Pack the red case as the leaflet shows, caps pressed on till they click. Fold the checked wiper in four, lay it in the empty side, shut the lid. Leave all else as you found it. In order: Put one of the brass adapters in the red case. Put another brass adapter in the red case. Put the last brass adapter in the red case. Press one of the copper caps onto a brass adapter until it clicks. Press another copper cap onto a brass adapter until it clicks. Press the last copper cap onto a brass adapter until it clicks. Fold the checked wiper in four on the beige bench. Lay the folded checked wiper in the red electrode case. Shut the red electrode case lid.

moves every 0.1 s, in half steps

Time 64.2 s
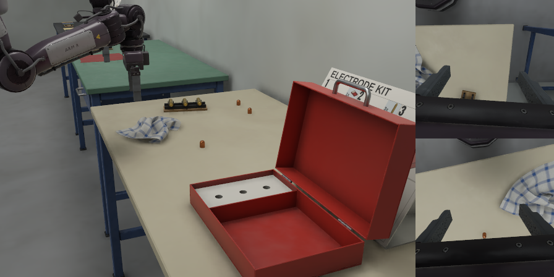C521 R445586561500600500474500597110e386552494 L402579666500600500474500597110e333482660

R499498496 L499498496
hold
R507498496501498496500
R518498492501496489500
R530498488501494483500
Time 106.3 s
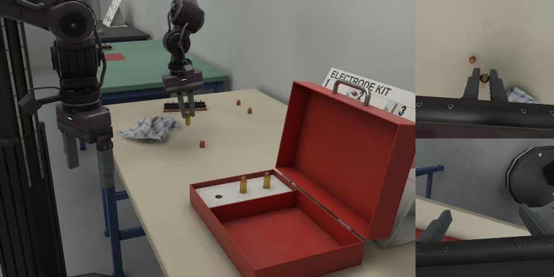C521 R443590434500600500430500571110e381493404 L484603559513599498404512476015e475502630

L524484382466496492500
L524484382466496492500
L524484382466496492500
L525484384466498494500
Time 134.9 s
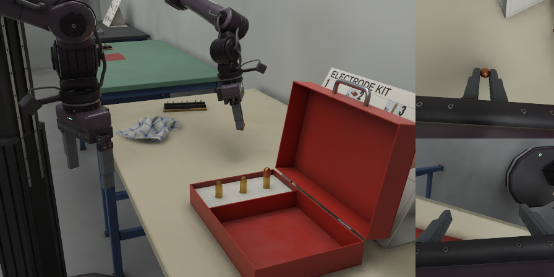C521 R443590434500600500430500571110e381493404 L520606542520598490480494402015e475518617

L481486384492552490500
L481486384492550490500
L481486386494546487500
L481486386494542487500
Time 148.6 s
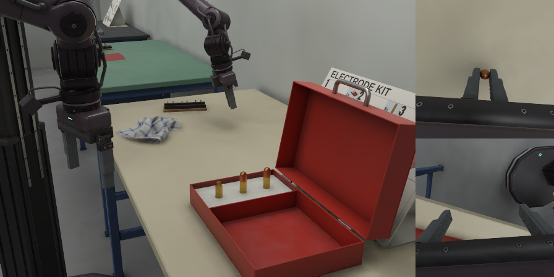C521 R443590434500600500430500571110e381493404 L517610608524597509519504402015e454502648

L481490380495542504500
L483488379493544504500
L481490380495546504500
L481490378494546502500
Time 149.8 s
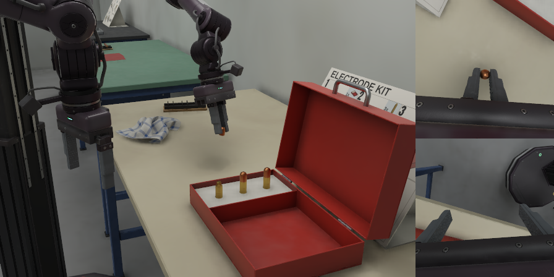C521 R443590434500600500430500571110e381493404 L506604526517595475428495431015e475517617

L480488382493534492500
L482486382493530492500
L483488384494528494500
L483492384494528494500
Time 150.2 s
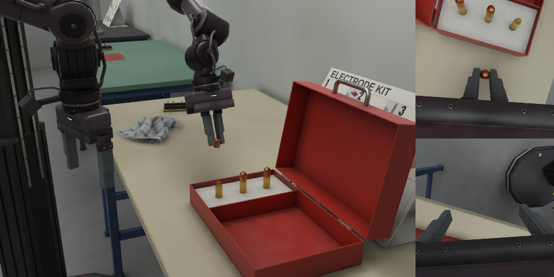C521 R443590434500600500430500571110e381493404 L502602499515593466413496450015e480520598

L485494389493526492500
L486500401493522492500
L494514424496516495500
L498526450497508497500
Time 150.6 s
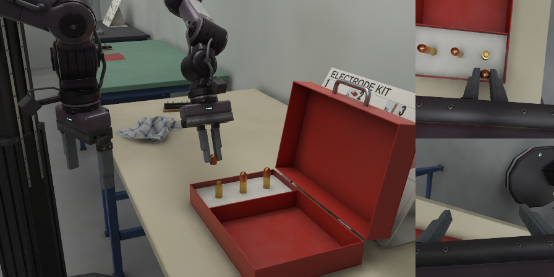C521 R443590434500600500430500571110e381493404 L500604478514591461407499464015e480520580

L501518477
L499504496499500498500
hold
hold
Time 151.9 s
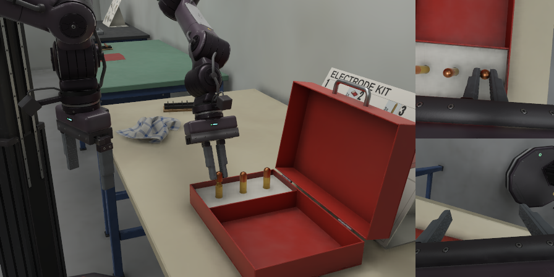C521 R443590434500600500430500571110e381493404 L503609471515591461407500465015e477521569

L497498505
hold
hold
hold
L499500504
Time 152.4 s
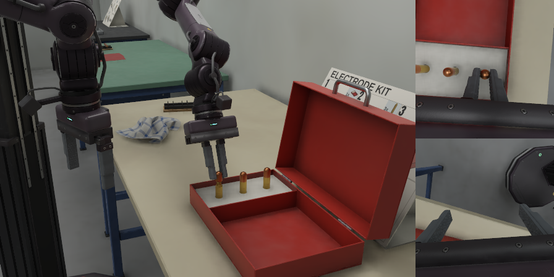C521 R443590434500600500430500571110e381493404 L503610471515591461407500465015e477521569

hold
hold
hold
hold
L498502501
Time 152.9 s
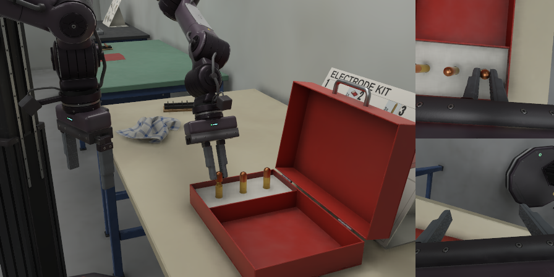C521 R443590434500600500430500571110e381493404 L503610471515591461407500464015e477522569

L496506501
L496510501
L499510503
L499510503
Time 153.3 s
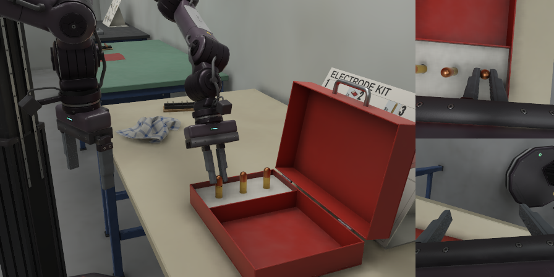C521 R443590434500600500430500571110e381493404 L503612471515591461407500464015e477522568

L497510503
L497512503
L497516503
L497520503
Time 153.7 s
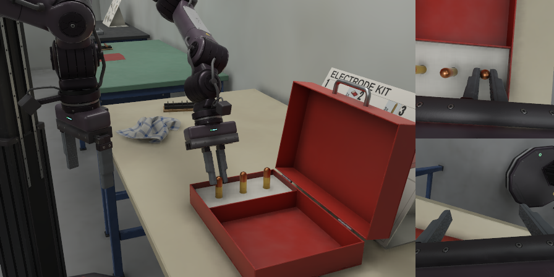C521 R443590434500600500430500571110e381493404 L503613471515590460407500464015e476523568

L497522505
hold
hold
L501500502500500500500
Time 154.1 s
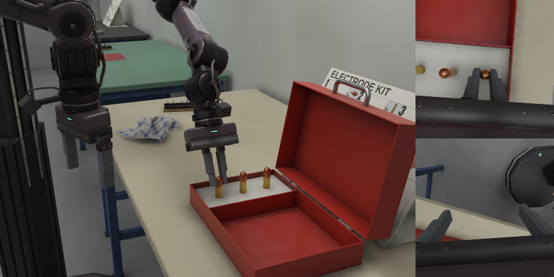C521 R443590434500600500430500571110e382493404 L503614471515590460406500465015e476523567

hold
hold
hold
L499498503500500500500
hold
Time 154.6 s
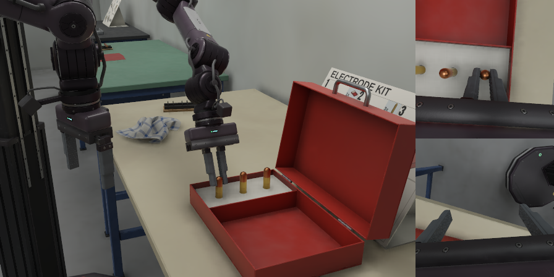C521 R443590434500600500430500571110e381493404 L503614471515590460406500465015e476523568

hold
hold
L497498503499500498519
hold
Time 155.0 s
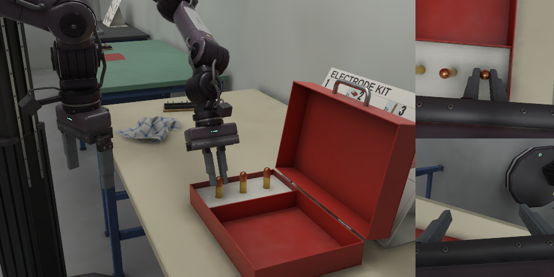C521 R443590434500600500430500571110e381493404 L503614471515590460406500465015e476523568

hold
L499498503
hold
L497484505501500502500
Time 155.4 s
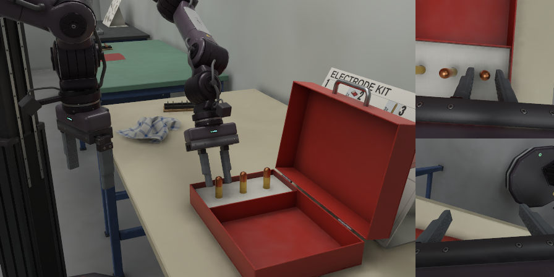C521 R443590434500600500430500571110e381493404 L503614471515590460406500465034e476523568

L496462508
L497448530505510496500
L495448567510526491500
L494460597513540487500
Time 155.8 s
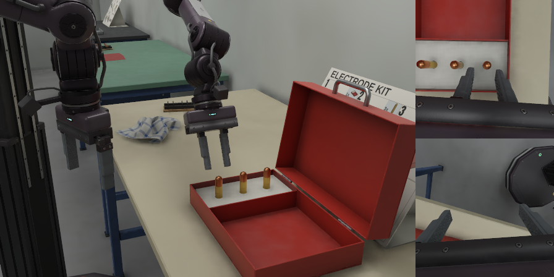C521 R443590433500600500430500571110e381493404 L502604478514592462404504474034e481518576

L493476618518552486500
L491484627522562482500
L489486628522568482500
L489488628522570484500
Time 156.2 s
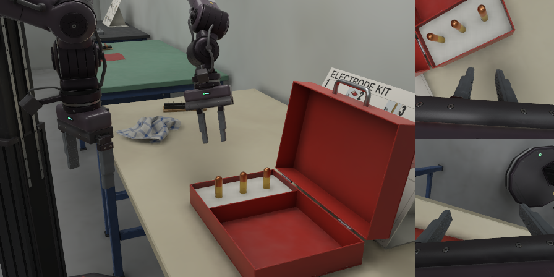C521 R443590434500600500430500571110e381493404 L501599504512595470404518520034e486508596

L491488627521568487500
L491486625518560490500
L491488619515550493500
L493492587509534497500
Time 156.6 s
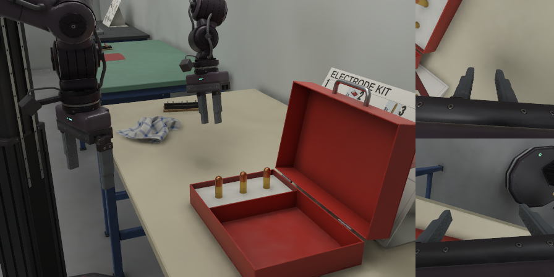C521 R443590434500600500430500571110e381493404 L499597531509597479425520563034e485498614

L495496537
L498498507502502499500
hold
hold
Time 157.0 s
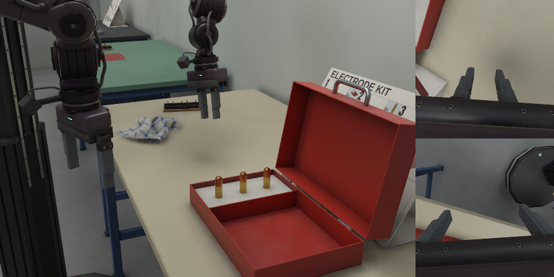C521 R443590434500600500430500571110e381493404 L499596536508598480429519567034e484497617

B500500503
B500501510
B500502521
B500502532
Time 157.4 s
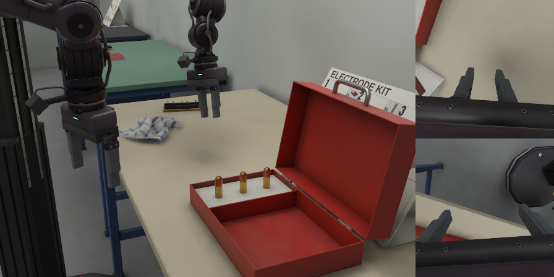C521 R446590436500600500427500569110e386493405 L499596539508598481427519565034e481497620

B500503541
B500504549
B500504557
B500504564
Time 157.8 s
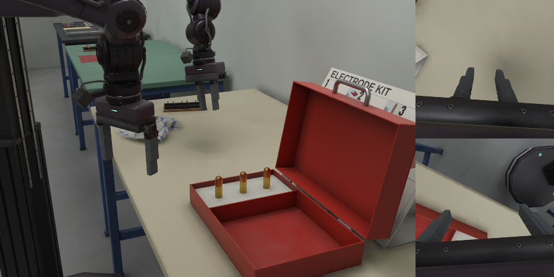C521 R462590448500600500418500557110e406493408 L498596558511598482418519553034e468497635

B500505569
B500506573
B499506576
B499505577
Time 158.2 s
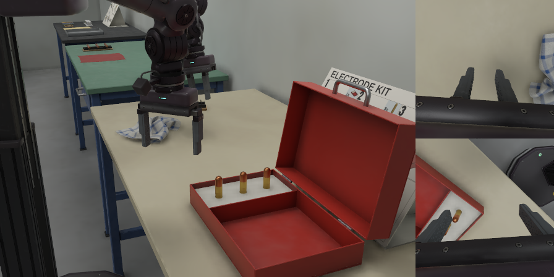C521 R480590470500600500407500537110e435493418 L491596585515598485408519533034e444497654

B500505577
B500505576
B500505572
B500505568
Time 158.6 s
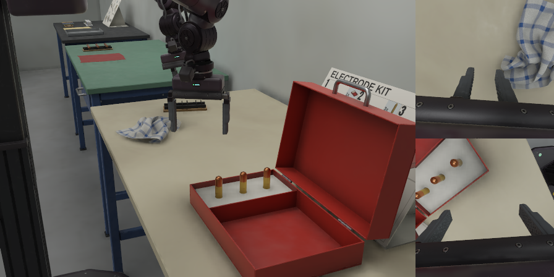C521 R494590496500600500401500515110e462493435 L477596611518598489402519511034e416497667

B500505562
B500504555
B500503547
B500503538
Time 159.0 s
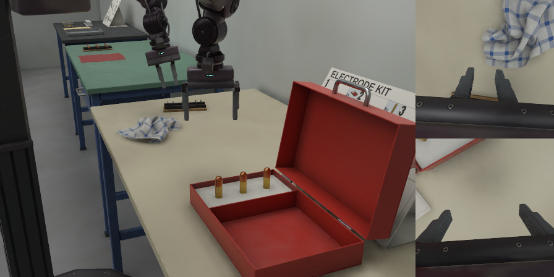C521 R499590518500600500400500497110e479493452 L463596628520598492402519494034e393497672

B500502529
B500501519
B500501508
hold
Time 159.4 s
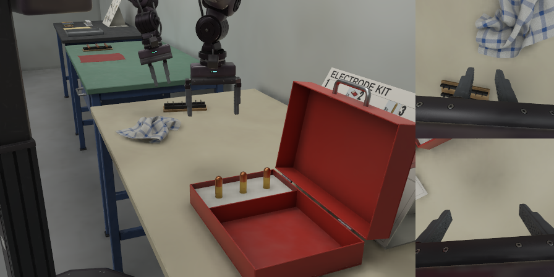C521 R501590525500600500400500491110e484493459 L457596633520598493403519488034e385497673

hold
hold
hold
hold
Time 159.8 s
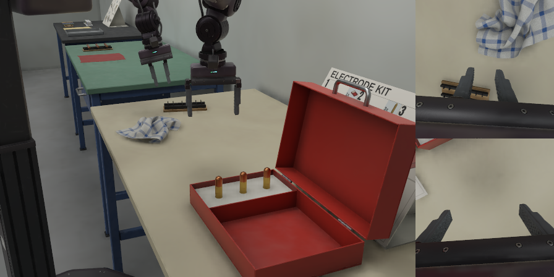C521 R501590525500600500400500491110e484493459 L457596633520598493403519488034e385497673

R484504535502500499460 L488494489496478501500
R473510572502500499460 L480488477491456505508
R467514593502500499460 L479486473489446506500
R462516603504500501500 L479488475489442506500
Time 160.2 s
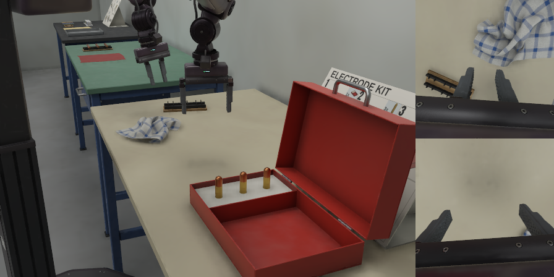C521 R495593541500600502400500491109e489501467 L454594628519598494412514455041e384498673

R459516606504500501500e535546587 L479488473489440506500
R459514606504502501460e538528595 L479486473489438506500
R463514605506502498460e532524597 L477488474489436506500
R462516603506500500469e521526596 L477490476490432508500
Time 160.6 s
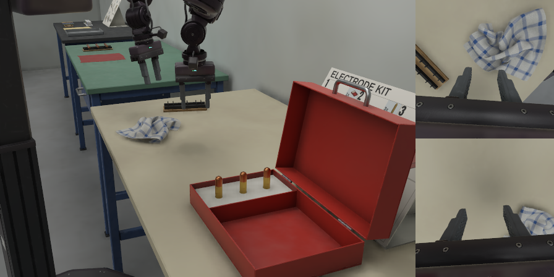C521 R487597565500600506400500492051e496509488 L450591623517598495443505418042e383501673

R461516606506500500500e516518600 L475496475488428508500
R461516606506500500500e508516601 L474502479489426506500
R461516606506500500500 L472510486489422506500
R460514604506502500500 L471518495490418508500
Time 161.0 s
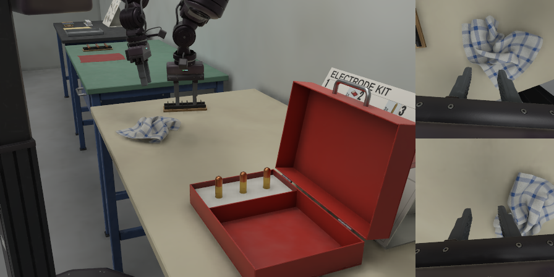C521 R479601589499599510400500492042e497514510 L444593619515599495498496400042e382505672

R460514604506502500500 L475522500488416508500
R462516603506500500500 L480524504488414508500
R462516603506500500500 L482528508490410508500
R462516601506500500500 L482528510492408507500
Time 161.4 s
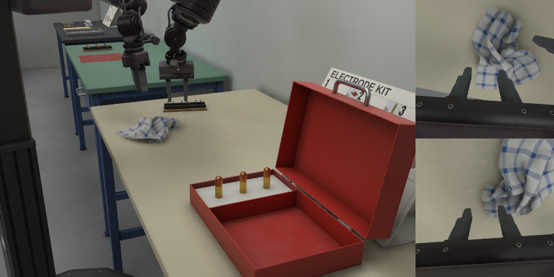C521 R471605613499599514400500493042e491519531 L440599621512599496562490422042e378510670

R464518596506500500500e459504587 L484526509492408507500e488516496
R469520586e454506578 L487526511492406507500e490514495
R478528562504500499500 L487528511492406507500
R485534539 L486528509494406506500
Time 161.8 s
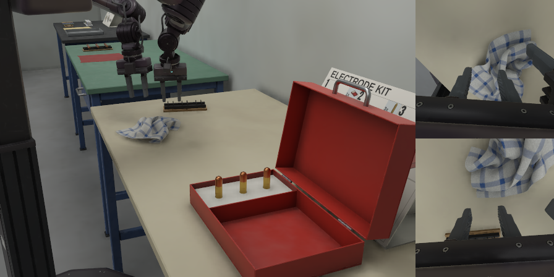C521 R464611630499599516400500493042e482521547 L437605624509600497598491484042e374514669

R492522515 L485526507494408506500
L484526503494410506500
R501498496 L481526500496410506500
L479522494497412505500
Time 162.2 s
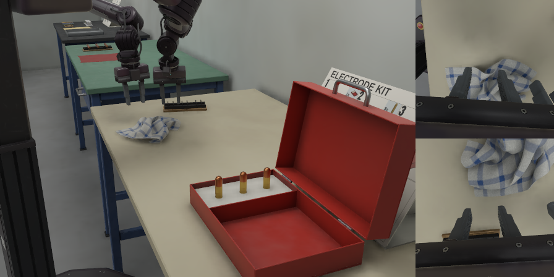C521 R464613631499599517400500493042e479522550 L433611625506600498585496552042e370519667

L477516487497416505500
L476510478497420503500
L480502473497422503500e497514491
L484496470497424505500
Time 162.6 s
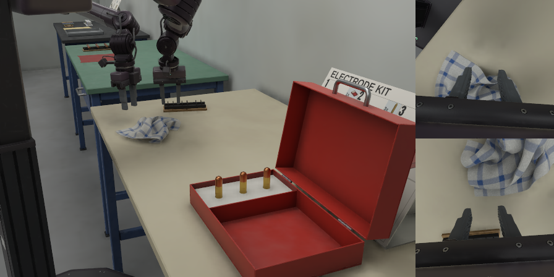C521 R464613632499599517400500493042e479522550 L428613621504600498539500592042e367523664

L487490466499428504500
L487490466499432503500
L487490468499436503500e510510492
L486490469499438504500e528494503
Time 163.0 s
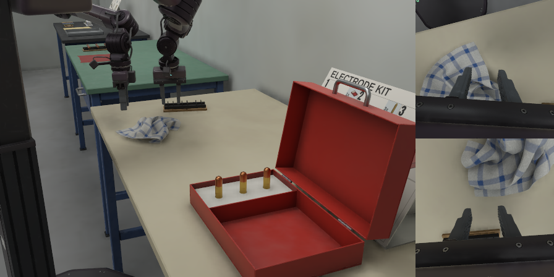C521 R464613631499599517400500493042e479522550 L425611614502600499489501599042e368527661

L487490468501438504500e539484508
L487496468501442502500e532492502
L488508470501452502500e516508492
L490518476501464502500e504516488
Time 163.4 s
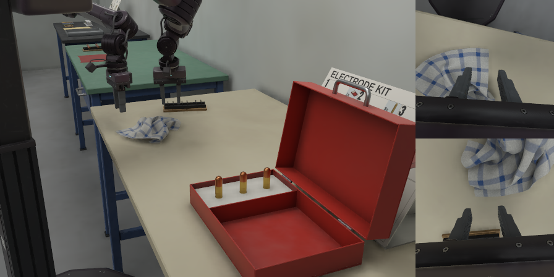C521 R464613631499599517400500493042e479522550 L423612608500600500450500587042e374526662

R499498498 L492514484501480502500
hold
L499500498
hold
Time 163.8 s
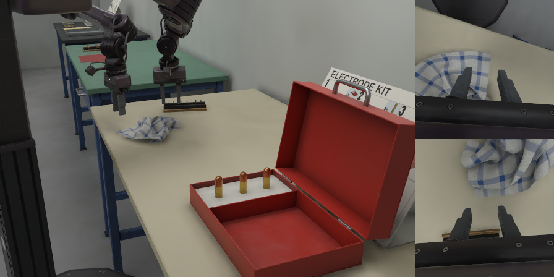C521 R464613632499599517400500493042e479522550 L422613607500600500446500584042e374528660

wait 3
R501498496 L501498496
hold
R499498496
hold
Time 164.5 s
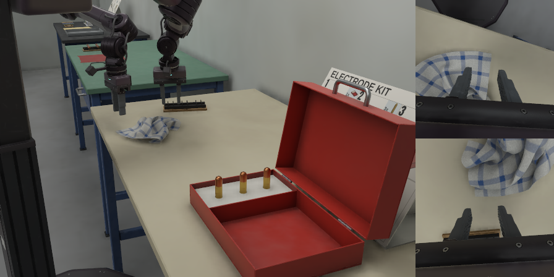C521 R464613631499599517400500493042e479522550 L423613606500600500446500584042e374528660

hold
R503526497 L501528496499500498500
R506552498501500502500 L502554493
R503556497 L500556494
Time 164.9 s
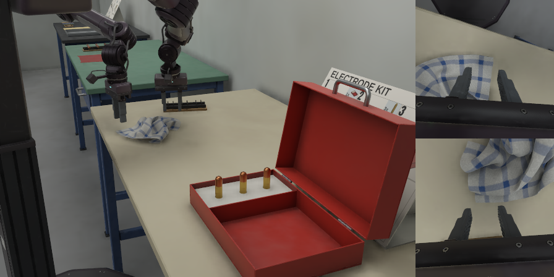C521 R465620631498599517400499493042e477524550 L423621606500600500446500584042e373530659

R501544497 L501546496
R499536496 L499538496
R499530498502500499500 L499530498
R499522498 L499522498
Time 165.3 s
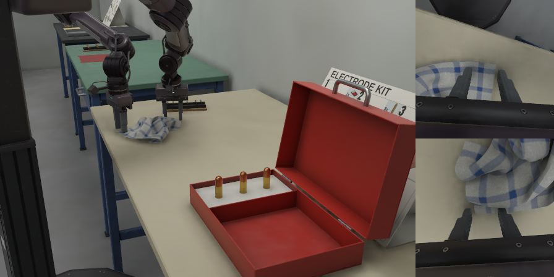C521 R465629631498598517400500493042e473526552 L423629606500600500446500584042e373532657

R499514496 L499516496
R499506496
R501506496 L497508499
hold
hold
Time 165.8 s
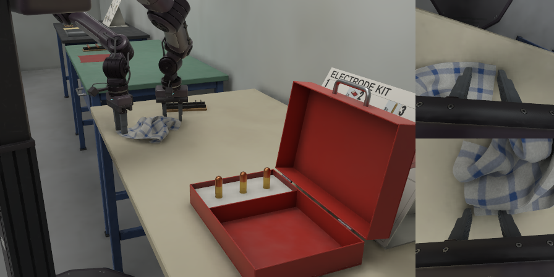C521 R465629632498598518400499493042e472527552 L423630605501600499446501584041e373532657

L497506499
R501506496499500498460 L497504499503498501460
R501506496499500498460
R501506496499502498460
hold
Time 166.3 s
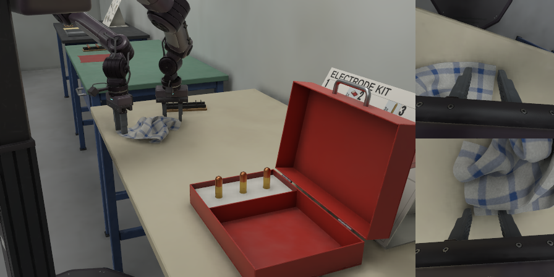C521 R465629632498598517400499493042e472527553 L423630605501600499445501584038e373532657

R501506496502500499500
R503506495501500497490
R504506494499500498492
R500506494499500498490
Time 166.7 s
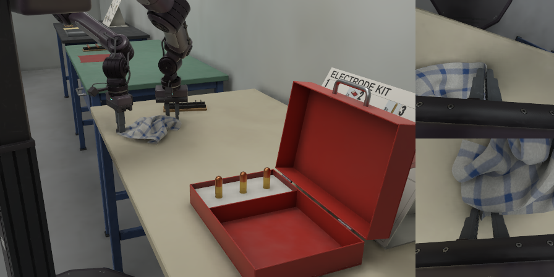C521 R465629632498598518400499493020e472527552 L423630605501600499445501584003e373532657

R500506494499500498490
R502506493500500500490
R503506495500500500492
R503506495499500498495
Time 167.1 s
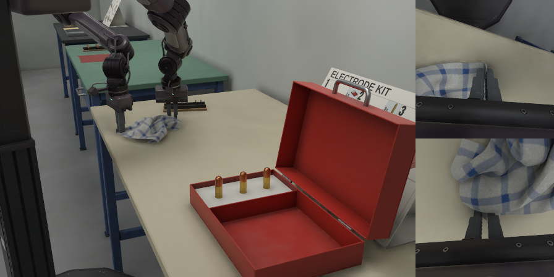C521 R465629632498598518400499493010e472527552 L423630605501600500445501584003e373532657

R500506494499500498495
R500506494
hold
hold
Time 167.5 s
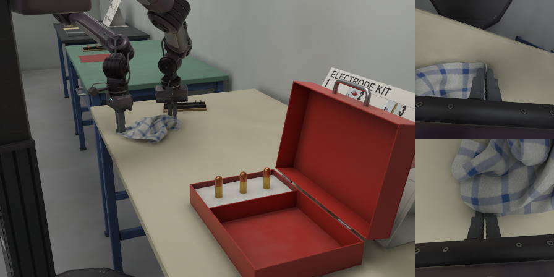C521 R465629632499598518400500493004e472527552 L423630605500600500445501584003e373532657

R500506494498500501490
hold
hold
R500484494500500500500 L498482501e504492507
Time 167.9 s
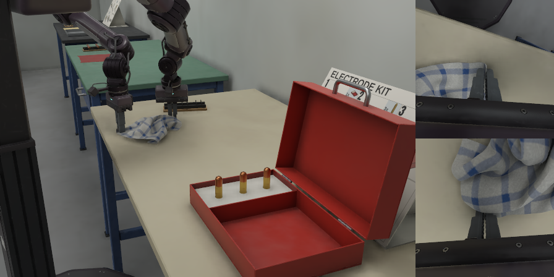C521 R465629632499598518400500493003e472527553 L423630605500600500445501584003e373532657

R501460491 L499458503500502500500e504484513
R508440487500504500500 L500442506500512500500
R515432480498508501500 L497434511500522500500
R520426472496512501500 L496426518501530502500
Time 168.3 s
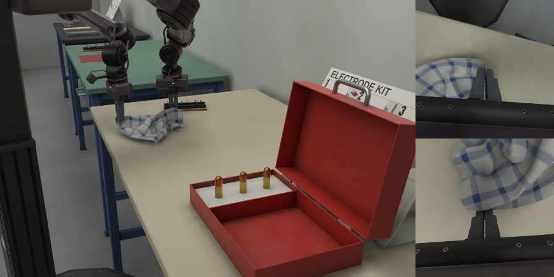C521 R467618630499598517400500496002e479524547 L423618607501600499453501588003e372528661

R523424467494514502500e535474480 L495424525503536501500e514454531
R529424465494514502500e534470482 L502426527502538499500e525440538
R530426465495514504500 L509428528501540502500e529432537
R534428463495516504500e534466480 L514428531501540502500e532426532
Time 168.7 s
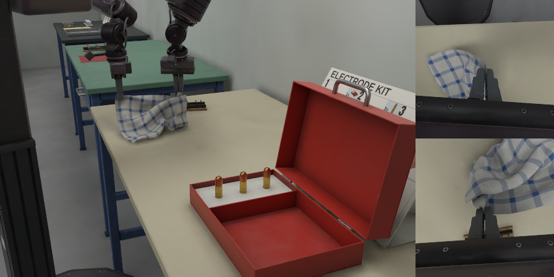C521 R473601623499599514400498507002e487519541 L423601614501600500480501598003e376515668

R537430460494516502500e540446487 L520428529501540502500e530424528
R539432458494516500500e542430486 L529432530501540502500e531426523
R541434457494516502500e541424484 L536436532500542500500e530422515
R541440457494514502500e534426480 L544440530500542500500e533424510
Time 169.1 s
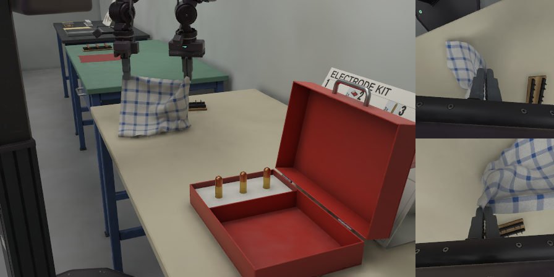C521 R482586614500599510402498519002e496505536 L430586621500600499512501599003e382498674

R543444458494514502500e527432480 L552444529500540500500e538426500
R546448460494516502500e522434478 L558450529500538500500e541422497
R546452460494516502500e518436477 L564454527500538500500e544418487
R546458460494514500500e514440479 L568458526502536499500e546432485
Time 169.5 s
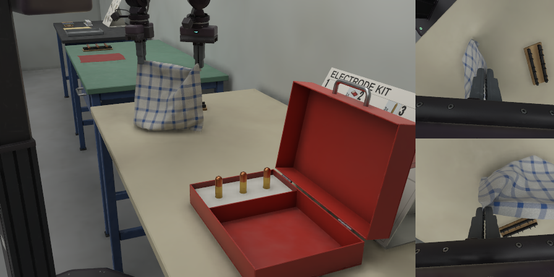C521 R492574606499600506405497531002e502490530 L443575628500600499541501591003e391480673

R546464462496512499500e510444484 L569462524502534499500e546446479
R542472469496512499500e506452485 L568470522500532500500e548452474
R539478472496512501500e504460488 L570476519500530500500
R537482473496510499500e501468491 L570482519500528500500
